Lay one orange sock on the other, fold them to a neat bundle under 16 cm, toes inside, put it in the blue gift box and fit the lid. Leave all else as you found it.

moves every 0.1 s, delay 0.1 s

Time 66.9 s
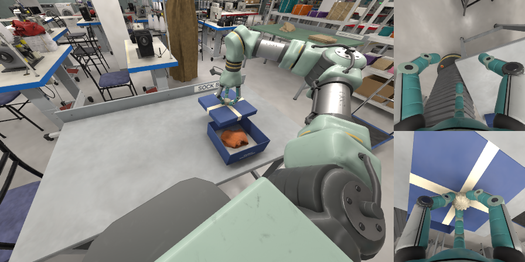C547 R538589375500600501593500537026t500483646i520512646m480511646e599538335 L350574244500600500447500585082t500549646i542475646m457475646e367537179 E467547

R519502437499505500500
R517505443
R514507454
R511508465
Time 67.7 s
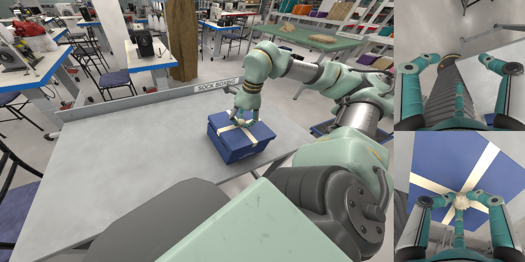C547 R546593348500600500595500532026t500483646i519512646m479511646e612545325 L350574244500600500447500585082t500549646i542475646m457475646e367537179 E467547

hold
hold
R500500499
R499502499500499500500
R498504499
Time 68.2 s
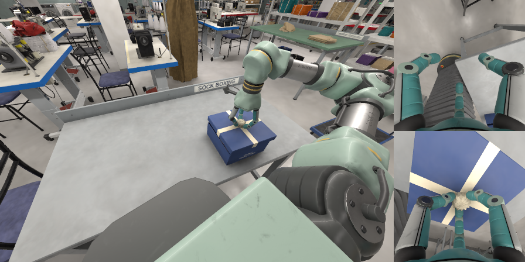C547 R546593348500600500595500533026t500483646i519512646m480511646e612545325 L350574244500600500447500585082t500549646i542475646m457475646e367537179 E467547

R498505499
R499506499500499500500
R499506499
R500506499
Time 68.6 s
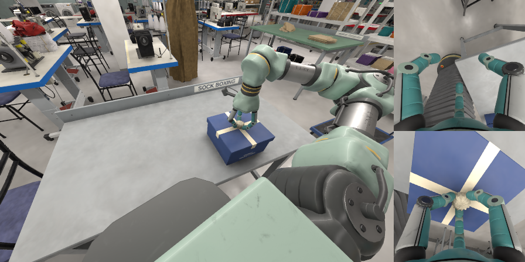C547 R545595348500600500594500534026t500483646i519512646m480511646e611546325 L350574244500600500447500585082t500549646i542475646m457475646e367537179 E467547

R500506499
R501506499
R501506499
R501506499
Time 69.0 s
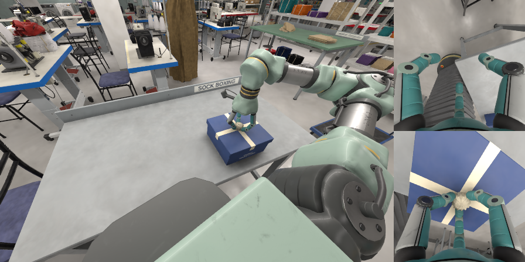C547 R545598348500600500594500534026t500483646i519512646m480511646e611546325 L350574244500600500447500585082t500549646i542475646m457475646e367537179 E467547

R501506499
R501506499
R501506499
R500506499
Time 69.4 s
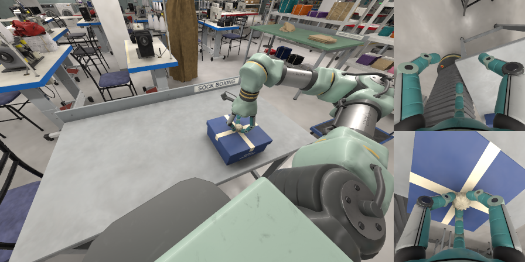C547 R545600348500600500594500534026t500483646i519512646m480511646e612547325 L350574244500600500447500585082t500549646i542475646m457475646e367537179 E467547

R500505499i469484479m533484478
R500505499
R501504499
hold
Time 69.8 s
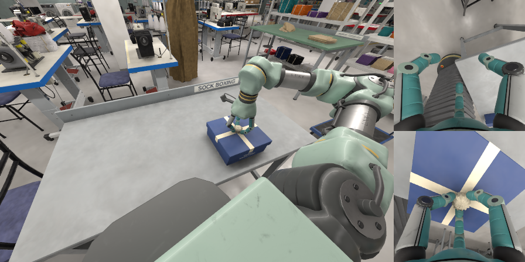C547 R545602348500600500594500534026t500483645i519512645m480511646e612547325 L350574244500600500447500585082t500549646i542475646m457475646e367537180 E467547

hold
R501499500
hold
hold
hold
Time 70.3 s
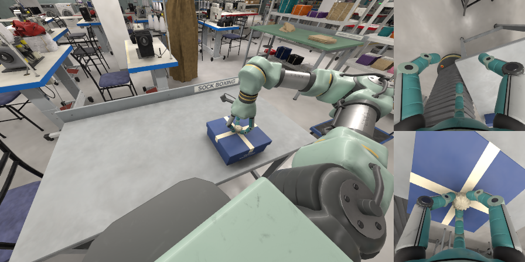C547 R545601348500600500594500534026t500483646i519512645m480511646e612547325 L350574244500600500447500585082t500549646i542475646m457475646e367537180 E467547

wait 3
R501502499
R501503499
R502504499
hold
hold
R501502500t500516492i477488487m525488486
R501500500t500505498i493496497m508496497
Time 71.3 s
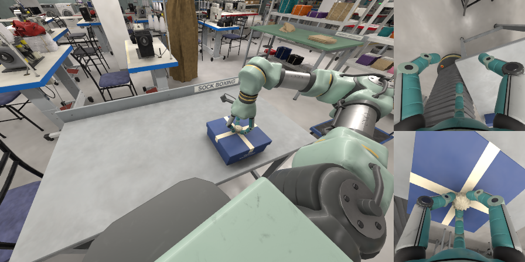C547 R545602348500600500594500534026t500483646i520512645m480511646e612547325 L350574244500600500447500585082t500549646i542475646m457475646e367537180 E467547

R501499499t500499500i501500500m499500500
R502498499t500498500i502501500m499501500
R502497499t500497500i502501500m498501500
R501494499t500495500i503502500m497502500
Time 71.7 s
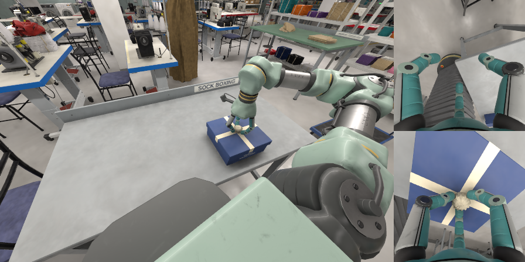C547 R545601348500600500594500534032t500480646i522513646m477513646e612547325 L350574244500600500447500585082t500549646i542475646m457475646e367537180 E467547

R501485499t500483500i512507500m488507500
R501474500t500477500i518510500m482511500
R502459502t500479500
R504447505i509505500m492505500
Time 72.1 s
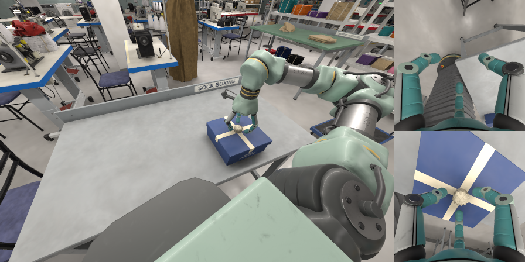C547 R546594348500600500594500534070t500458646i537522646m462522646e611546325 L350574244500600500447500585082t500549646i542475646m457475646e367537179 E467547

R512443513
R520446522
R528453531
R532461536
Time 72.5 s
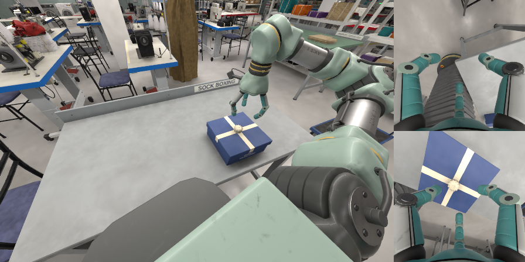C547 R551576355500600500594500534077t500453646i540523646m460523646e611541325 L350574244500600500447500585082t500549646i542475646m457475646e367537180 E467547

R529469533
R523477526
R514486515
hold
